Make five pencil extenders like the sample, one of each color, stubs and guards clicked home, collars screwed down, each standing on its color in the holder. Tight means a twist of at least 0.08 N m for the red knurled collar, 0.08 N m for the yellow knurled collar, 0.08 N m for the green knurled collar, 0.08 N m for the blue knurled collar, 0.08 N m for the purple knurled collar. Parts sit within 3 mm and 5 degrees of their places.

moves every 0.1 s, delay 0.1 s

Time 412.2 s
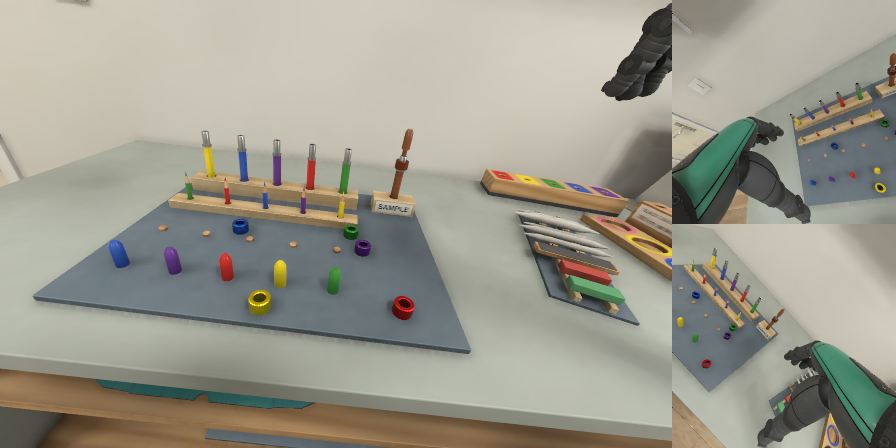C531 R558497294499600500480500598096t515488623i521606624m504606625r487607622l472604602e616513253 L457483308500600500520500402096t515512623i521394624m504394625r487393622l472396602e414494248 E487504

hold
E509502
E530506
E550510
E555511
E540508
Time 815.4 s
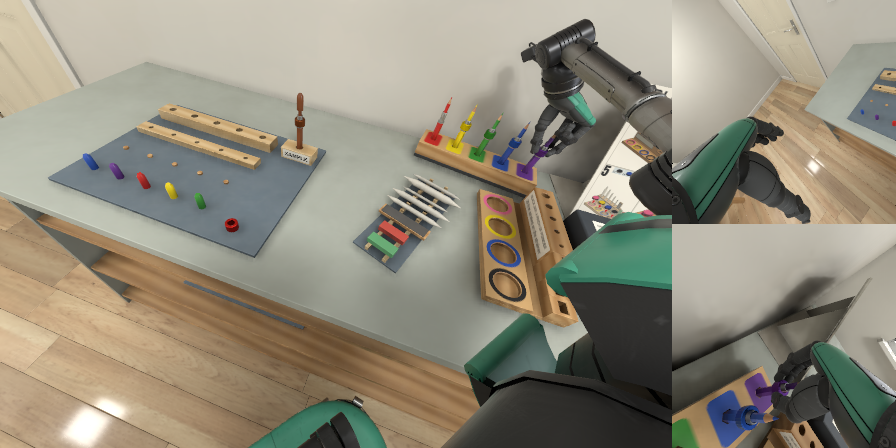C549 R628575383499599487600501501014t516533624i524560625m506563626r490542556l478541551e600533302 L384482274500600500575499434096t515512623i521394624m504394625r487393622l472396602e390494200 E468539

hold
hold
R499500499500499500500t502513496i499495498m500490496
R499500499500495500500t501504499i500498500m500497499
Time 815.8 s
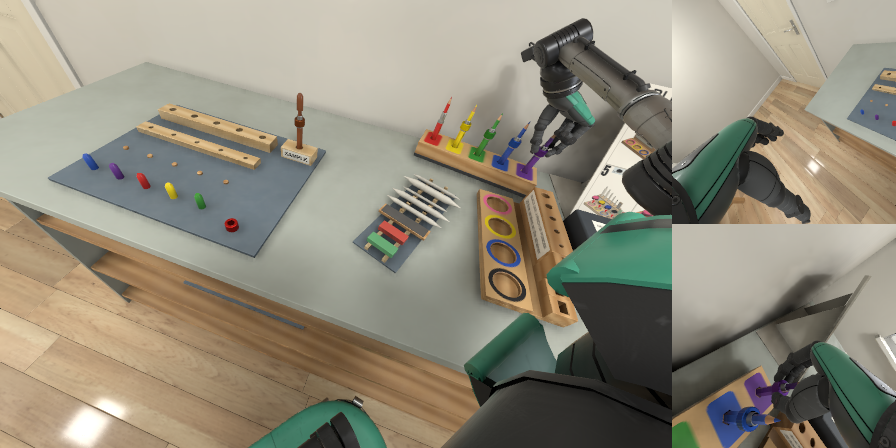C549 R627575383499599487600501500014t516533624i524560625m506563626r490542556l478541551e600533303 L384482274500600500575499434096t515512623i521394624m504394625r487393622l472396602e390494200 E468539

R499499499500480500500t500499500i500501500m500501500
R500500499500464500500t500499500i500501500
R500500498500456501500t500498500i500502500m500502500
R499500498500454501500t500498500i500502500m500502500e525494461
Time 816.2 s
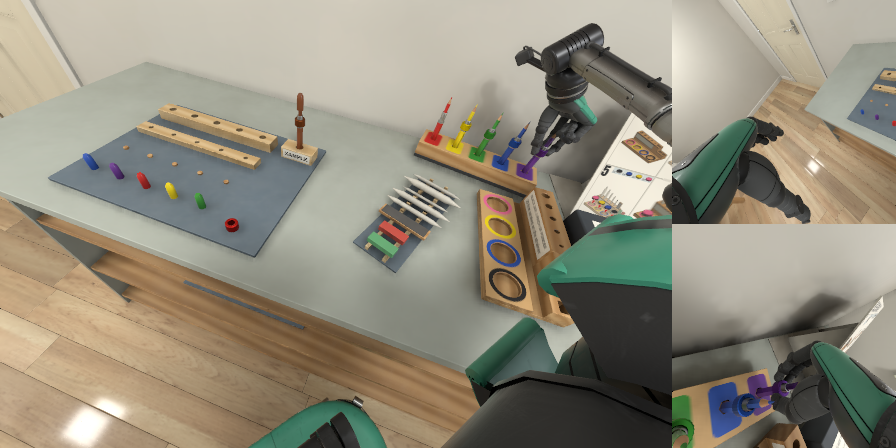C549 R628575383505599488591500542018t516531624i524562625m506565626r490542556l478541551e609531292 L384482274501600500575499434096t515512623i521394624m504394625r487393622l472396602e391494201 E468539

R499500498500453501500t500496500i500504500m500504500
R500500498500453501500
R501499498500453501500i500503500r500499502l500499501e513500469
R501499498501457501500m500500499r500497503l501497503
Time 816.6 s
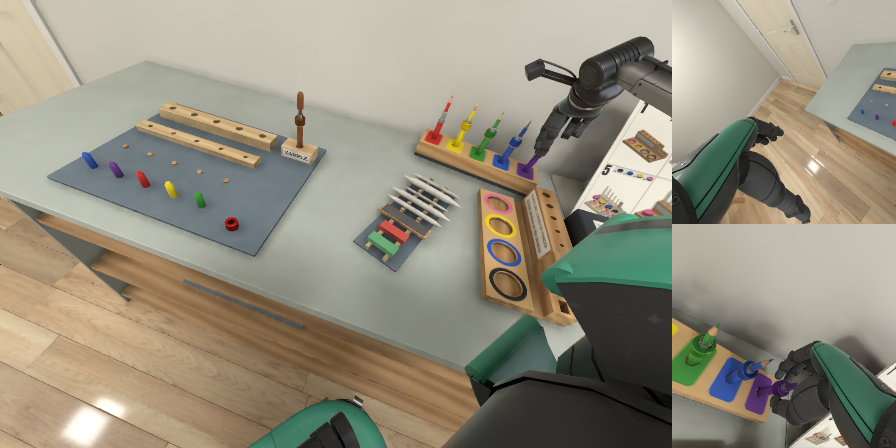C549 R628575382511599493544501590025t516527624i524565625m506569626r490542556l478541551e616530278 L384482274500600500575499434096t515512623i521394624m504394625r487393622l472396602e391494200 E468539

R501499499501472501500t499499500i499502500r500498506l500498505
Rr500499504l500499503
Rr500500503l500500502
Rr500500502l500501503
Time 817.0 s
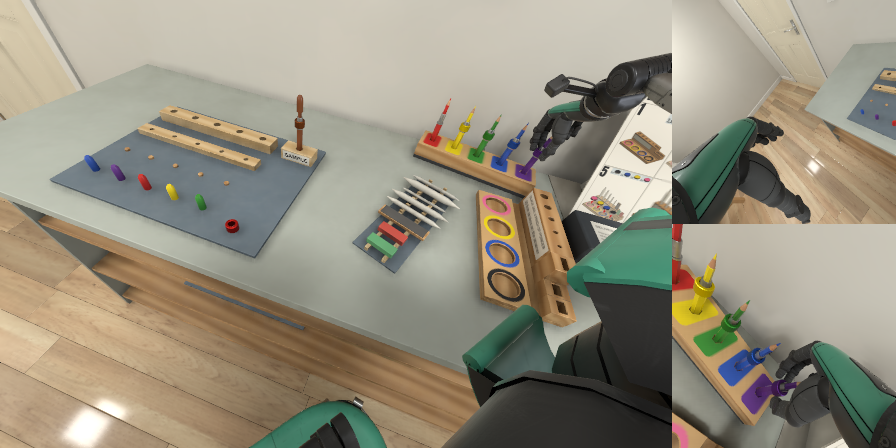C549 R627575383512599497521500598026t515527624i523567625m506568625r490540561l478539555e617531275 L384483274500600500575499434096t515512623i521394624m504394625r487393622l472396602e390494200 E468539

Rt500502500i500498500m500497500r500500505l501500504
R500499499501501500500t500504500i500496500m500495500
R500499499500503500500
R500500500500509500500t500503500i500496500m500495500
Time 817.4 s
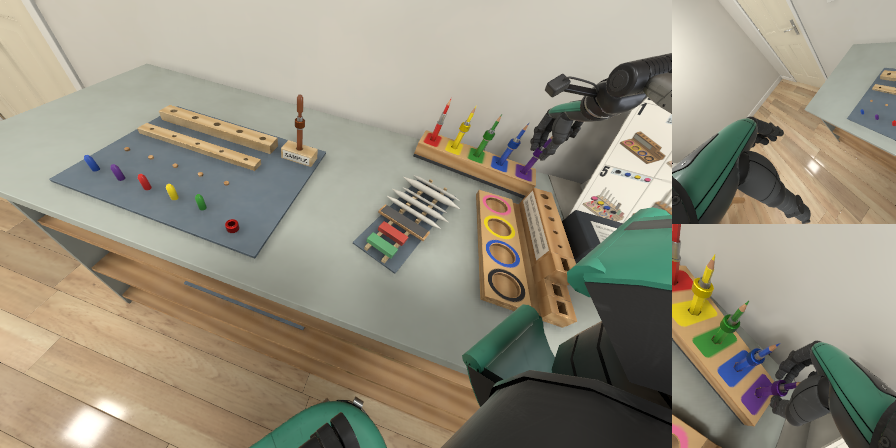C549 R628575382512599498523500597020t515529624i523564625m506564625r490540566l479539559e617531275 L384483274500600500575500434096t515512623i521394624m504394625r487393622l472396602e390494201 E468539

R500500501500515500500t500503500i500496500m500495500
R500500501500518500500t500498500i500496500m500499500
R500500500500519500500i500496500m500501500
R500500500500519500500t501507498i500498499m500496498r500500499
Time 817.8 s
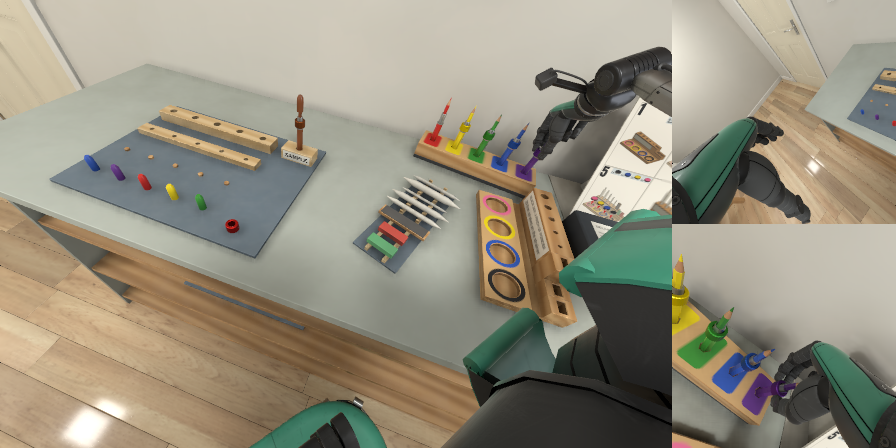C549 R628575383510599495546500589019t515528624i524560625m506562626r490540566l479539559e616530278 L384483274500600500575500434096t515512623i521394624m504394625r487393622l472396602e390494200 E468539

R500500500500519500500t501514496i499496498m500493497r500500497l500500498
R500500500500519500500t501512498i499497499l501500497
R500499501500519500500t501511497i499496498m499493497r500500497
R500499500499519500500t502511497i499495498m499492497r500500497l501501497
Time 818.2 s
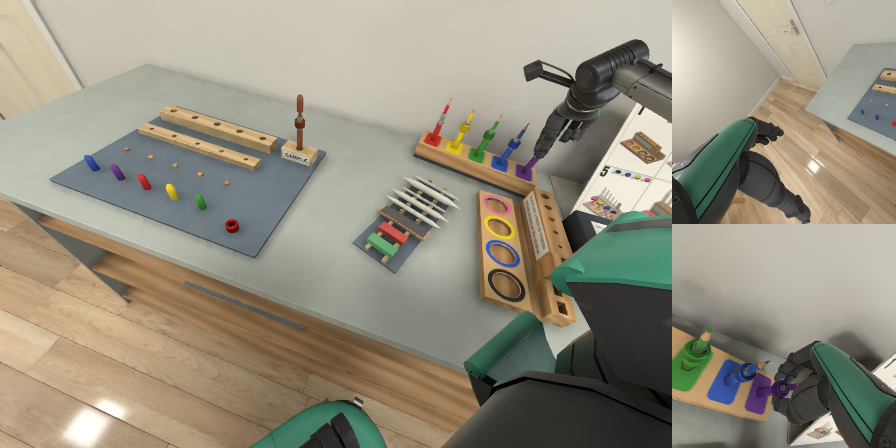C549 R627575383508599492568500573015t514531624i523560625m507562625r490540563l479539557e614530282 L384483274500600500575500434096t515512623i521394624m504394625r487393622l472396602e390494200 E468539

R500499500499519499500t502512497m499491497r500500497
R500499500500519499500r500500497l500500498
R500499500500519500500t504512496i499494498m500491496r500500497l500500498
R500499499500519500500t505514495i499494498m500490495l500500498
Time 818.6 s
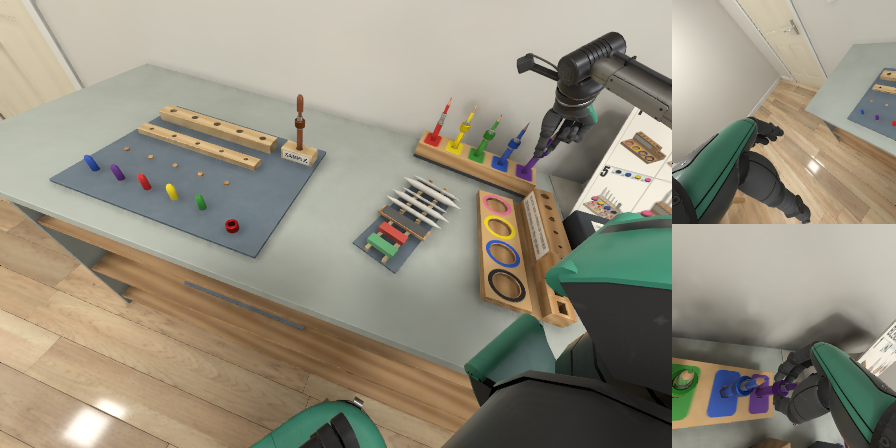C549 R627575383505599490586501551014t512532624i524559624m506562626r490540560l479540554e611531289 L384483274500600500575499434096t515512623i521394624m504394625r487393622l472396602e390494200 E468539

R500499499500519500500t506516495i498493498m500489495r500501497l500501498
R500499499500519500500t507516495l500501498
R500499499499519500500
R500499499499519500500r499501499l500501499
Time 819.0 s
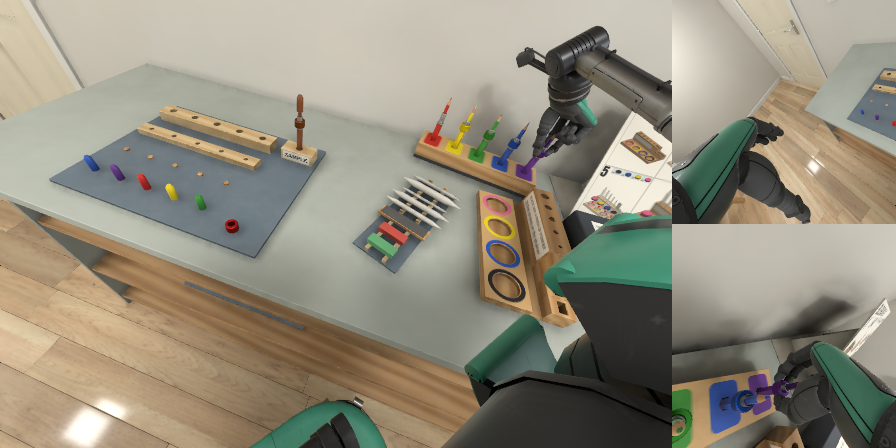C549 R627575383501599489596502526014t512532623i524559624m507562625r491541557l479541552e606532295 L384483274500600500575500434096t515512623i521394624m504394625r487393622l472396602e390494200 E468539

R500499499500518500500
R500499499500496500500t510516495m499488495r499502499
hold
hold
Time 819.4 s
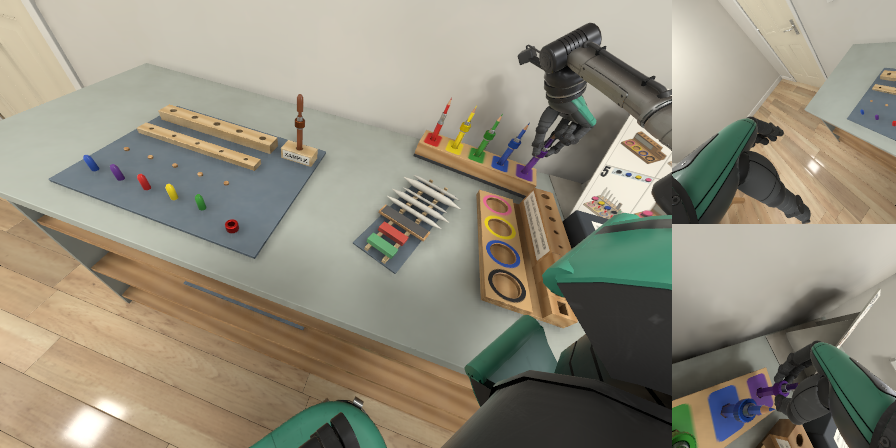C549 R627575383501599488597502523014t512532623i524559625m506562625r490542556l478542551e605532296 L384483274500600500575499434096t515512623i521394624m504394625r487393622l472396602e390494200 E468539

hold
hold
R499499499500485500500
R499499498500470500500t510517494
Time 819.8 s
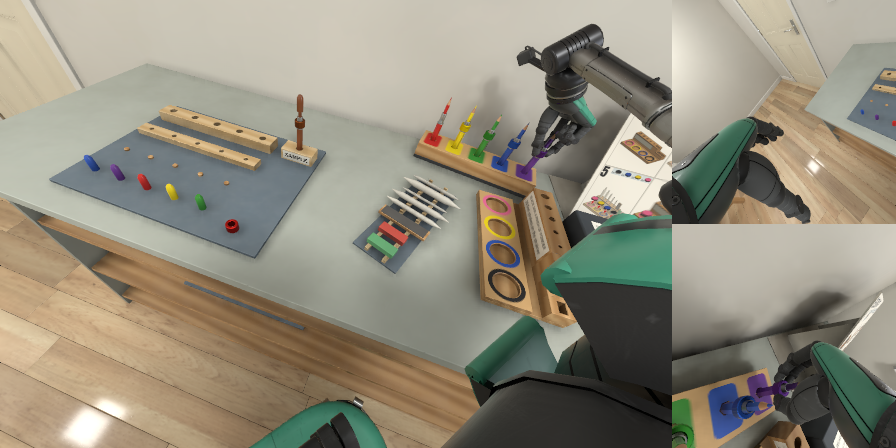C549 R628575383502599488595501531014t513532624i523559625m506562625r490542556l478542551e607532294 L384483274500600500575499434096t515512623i521394624m504394625r487393622l472396602e390494200 E468539

R499499498500463500500
R499499499500464500500
R499500500500477500500t503516495i498491497m500491496
R499500500500491501500
